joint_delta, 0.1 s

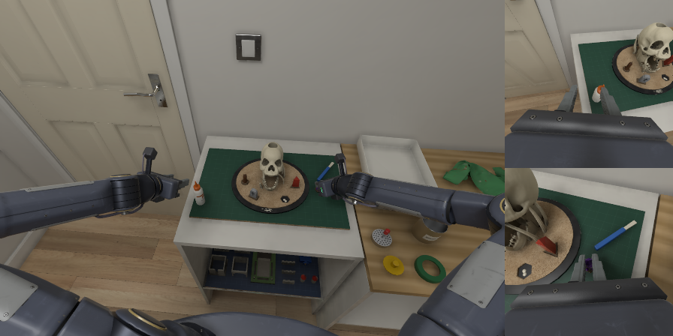R joints 36 61 40 96 68 -19 50, 626 -180 44, 61 29 -74, 43 -90 0, 12. L joints 70 34 60 124 54 -17 72, 503 286 157, 72 -18 -67, -24 -97 0, 44. Torso joints 534. Base. Head 6 48. Camera 51 9 746, 66 7 -74, 10 -99 0

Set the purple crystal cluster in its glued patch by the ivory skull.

R496487502509511497501488 B500500500
